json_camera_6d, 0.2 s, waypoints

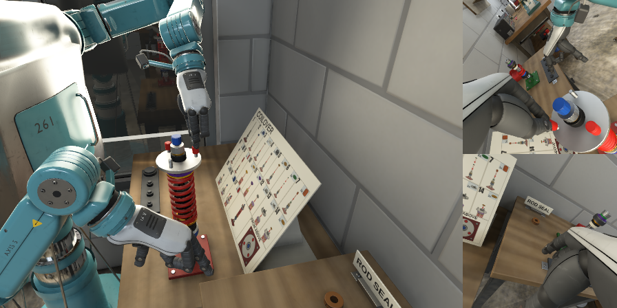R -94 183 492, 2 78 62, 99 8 -14, 72, tips 15 -12 123, 16 105 124, 6 44 74. L -73 -27 615, 0 86 51, -39 -47 79, 0, tips 15 -42 125, 16 -53 126, 6 -44 68. Base. Camera 1329, 0 -86 -51
{"right": {"position": [-0.094, 0.183, 0.492], "rotation": [0.161, -0.619, 0.769, 0.987, 0.083, -0.140], "gripper": 0.072, "thumb": [0.015, -0.012, 0.123], "index": [0.016, 0.105, 0.124], "middle": [0.006, 0.044, 0.074]}, "left": {"position": [-0.073, -0.027, 0.615], "rotation": [-0.920, 0.203, -0.336, -0.393, -0.467, 0.792], "gripper": 0.000, "thumb": [0.015, -0.042, 0.125], "index": [0.016, -0.053, 0.126], "middle": [0.006, -0.044, 0.068]}, "base": [0.000, 0.000, 0.000]}

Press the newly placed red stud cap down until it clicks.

{"right": {"position": [-0.094, 0.183, 0.492], "rotation": [0.161, -0.619, 0.769, 0.987, 0.083, -0.140], "gripper": 0.072, "thumb": [0.015, -0.012, 0.123], "index": [0.016, 0.106, 0.124], "middle": [0.006, 0.044, 0.074]}, "left": {"position": [-0.074, -0.021, 0.619], "rotation": [-0.919, 0.202, -0.338, -0.393, -0.470, 0.790], "gripper": 0.000, "thumb": [0.016, -0.050, 0.122], "index": [0.018, -0.044, 0.123], "middle": [0.006, -0.043, 0.068]}, "base": [0.000, 0.000, 0.000]}
